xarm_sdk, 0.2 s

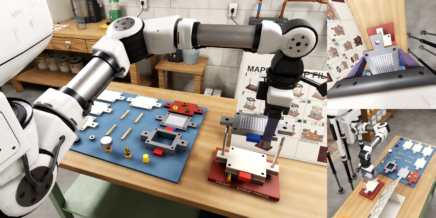R 634 -397 207, 1 1 -100, -100 0 -1, 90. Base. Camera 130 -317 567, 76 32 -57, 37 -93 -3
arm.set_servo_cartesian([633.7, -397.2, 207.4, -179.5, 0.3, -89.9])
arm.set_gripper_position(692)
base.move(0.0, 0.0, 0.0)

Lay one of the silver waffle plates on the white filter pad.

arm.set_servo_cartesian([630.5, -402.1, 198.4, -179.5, 0.4, -90.0])
arm.set_gripper_position(602)
base.move(-0.1, 0.0, 0.0)
